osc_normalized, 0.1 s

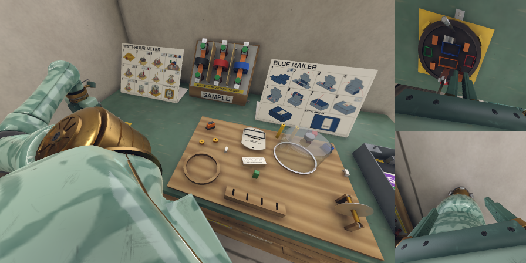R 167 -253 440, -1 0 -100, -63 -78 0, 110. L -11 721 953, -1 1 -100, 65 -76 -1, 11. Base. Head 58 44. Camera 112 70 1368, 38 61 -69, 85 -52 0

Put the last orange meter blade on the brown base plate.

[0.000, 0.000, 0.000, 0.000, 0.000, 0.000, -1.00, 0.000, 0.001, -0.030, 0.000, 0.000, 0.000, 1.00, 0.000, 0.000, 0.000, 0.000, 0.000]
